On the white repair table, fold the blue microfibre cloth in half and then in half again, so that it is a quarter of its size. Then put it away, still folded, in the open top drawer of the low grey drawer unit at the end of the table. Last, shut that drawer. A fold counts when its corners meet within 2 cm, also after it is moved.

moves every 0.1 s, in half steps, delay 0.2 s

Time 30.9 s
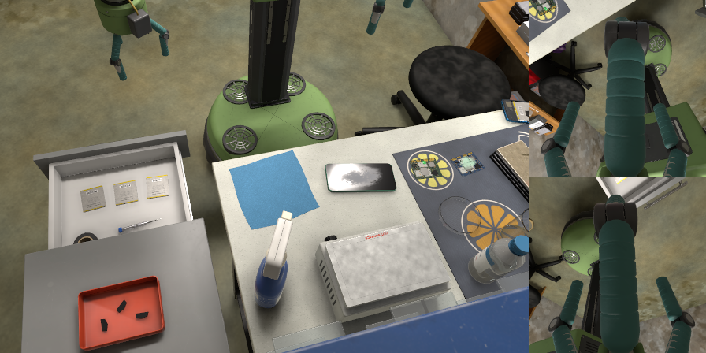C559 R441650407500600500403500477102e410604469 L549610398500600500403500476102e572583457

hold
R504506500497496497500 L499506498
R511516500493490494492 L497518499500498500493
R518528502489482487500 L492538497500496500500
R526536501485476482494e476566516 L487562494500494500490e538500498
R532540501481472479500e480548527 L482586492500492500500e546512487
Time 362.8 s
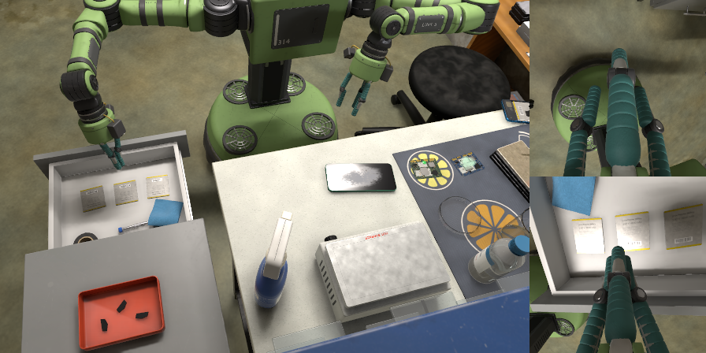C559 R413731398517593466420493440002e402683487 L567714435478591464432459439046e646669477

R460498607515502507500
R459506618519500504500e513496585
R461516617519500504500
R471550592516498503500
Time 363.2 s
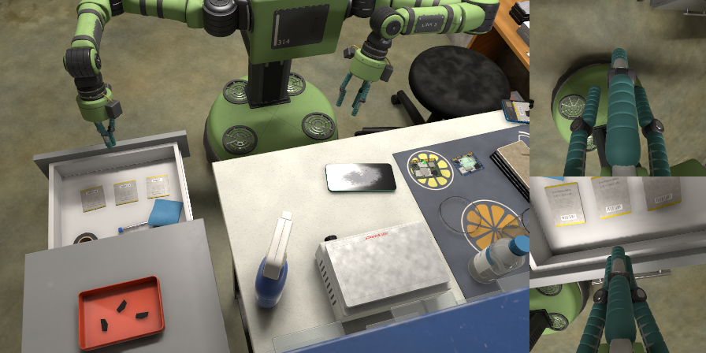C559 R406729413507595470418488444002e403681500 L567714435478591464432459439046e646669477

R482582560
R493596522
R500588496
R504556477
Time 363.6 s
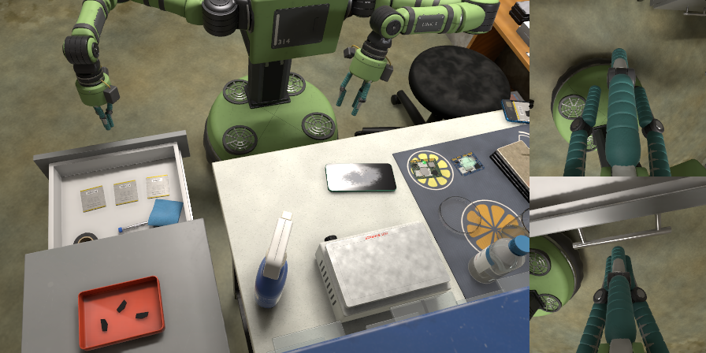C559 R400736431505598479419492442002e406681512 L567713435478591464432459439046e646669477

R506526470e491512471
R506504476
hold
hold
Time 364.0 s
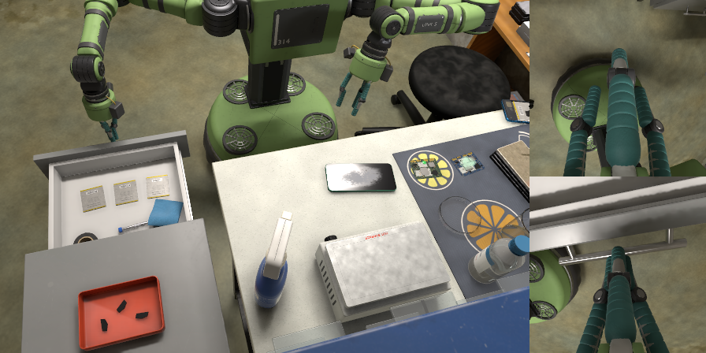C559 R401748429505598479419492442002e405682509 L567714435478591464432459439046e646669477

hold
R503500490
R505500479497500499500
R510500464
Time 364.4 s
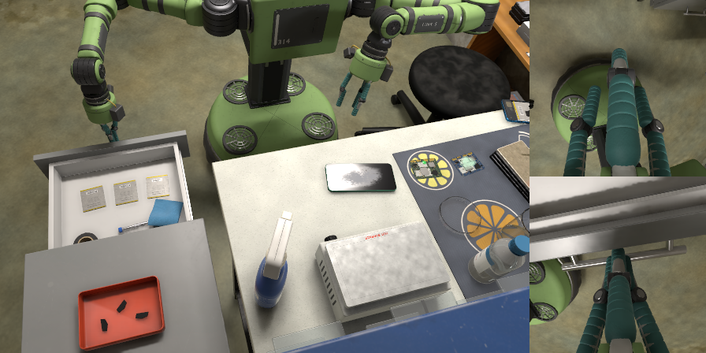C559 R401748427505598479419492442002e405683508 L567714435478591464432459439046e646669477

R512500453495500498500
R518500429491500499500
R521500415490500497500
R524500405489500498500
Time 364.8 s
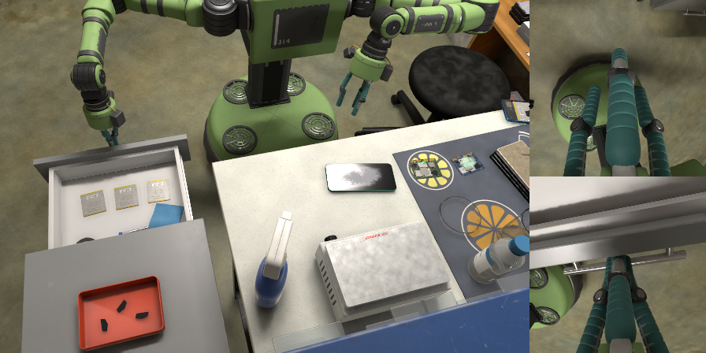C559 R403748421506597478419492443002e404683504 L567713435478591464432459439046e646669477

R524500405489500498500
R525498407489500498500
R525498407490500497500
R524498405490500497500
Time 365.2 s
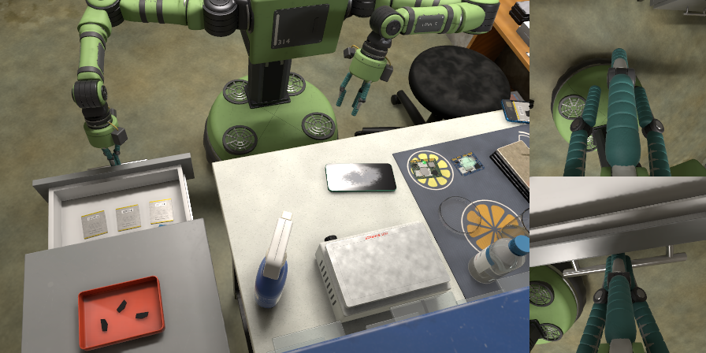C559 R407748404507596471418489443002e402684491 L567713435478591464432459439046e646669477

R524500405489500498500
R524500405489500498500
R523500408489500498500
R525498407489500498500
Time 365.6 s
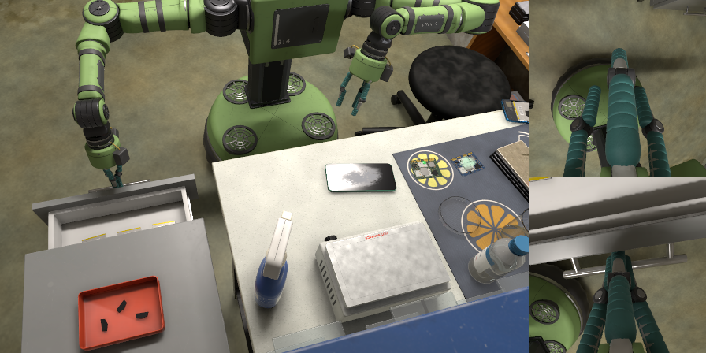C559 R410748389509594466418487444002e403685477 L567713435478591464432459439046e646669477

R523498408489500498500
R524498412490500497500
R522498417490502497500
R518500435
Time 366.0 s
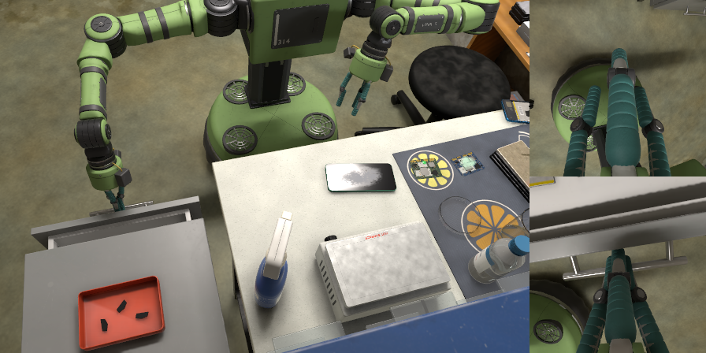C559 R414748372510591460418485445002e406686464 L567713435478591464432459439046e646669477

R512500453496500500500
R509500467
R506500470496500500500
R506500472e512496476
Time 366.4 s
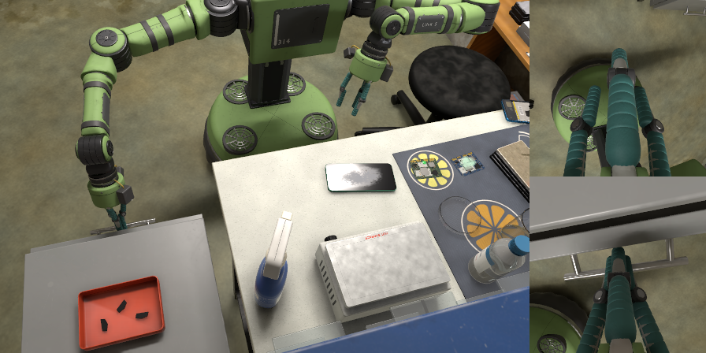C559 R418748359511589456418483446002e411688453 L567714435478591464432459439046e646669477

R506502476
R504500483
hold
hold
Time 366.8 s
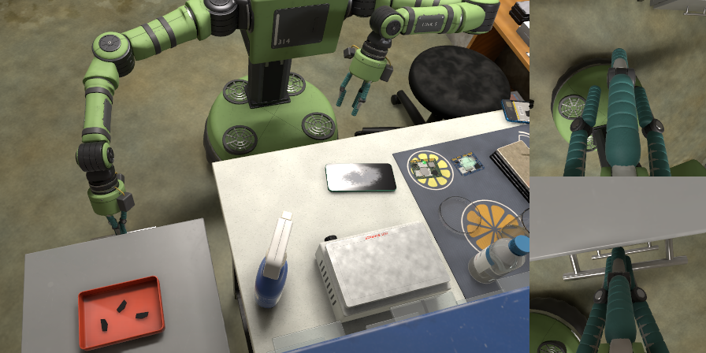C559 R419748353511588454418483446002e414687449 L567713435478591464432459439046e646669477

hold
R500494506500500500510
R498484518500500500529
R495464538
R495444553497500499531
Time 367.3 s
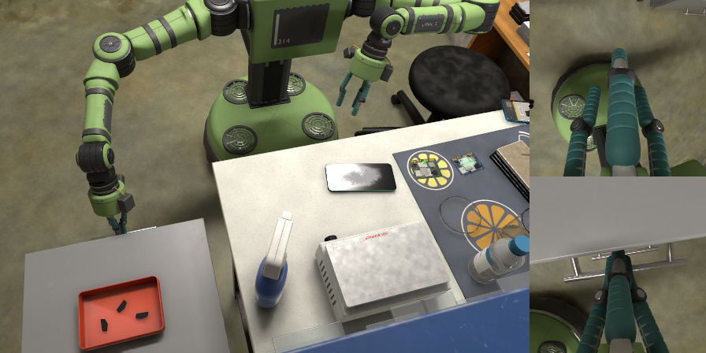C559 R419748353511589455418483446002e414687448 L567714435478591464432459439046e646669477

R490440570
R492442569500500500521
R493454556
R495468538
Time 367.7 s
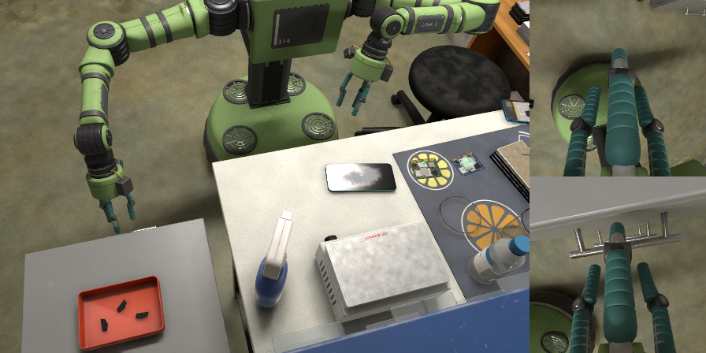C559 R418742360511588455418482446052e409685458 L567714435478591464432459439046e646669477

R497484520
hold
hold
hold
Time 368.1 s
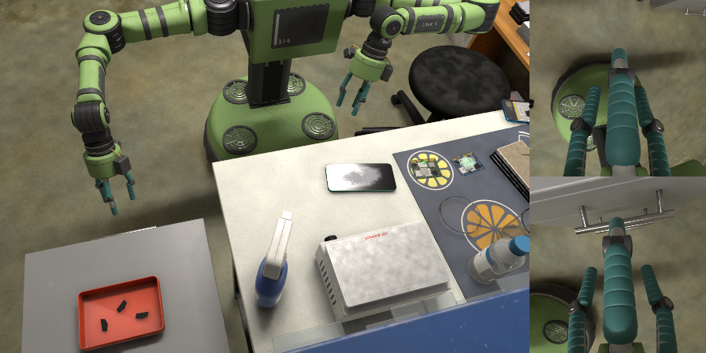C559 R417733370511588454418482446062e406685466 L567714435478591464432459439046e646669477

hold
hold
hold
hold
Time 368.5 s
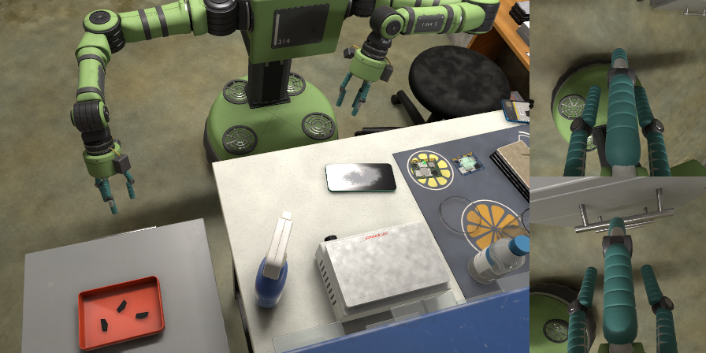C559 R417733370511588455418482446062e406685466 L567714435478591464432459439046e646669477

hold
hold
hold
hold
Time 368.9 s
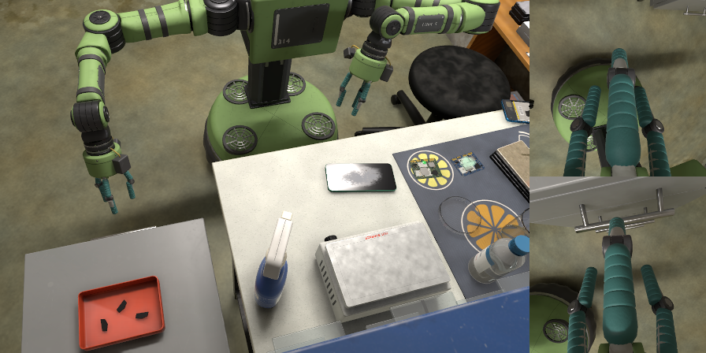C559 R417733370511588455418482446062e406685466 L567714435478591464432459439046e646669477

done
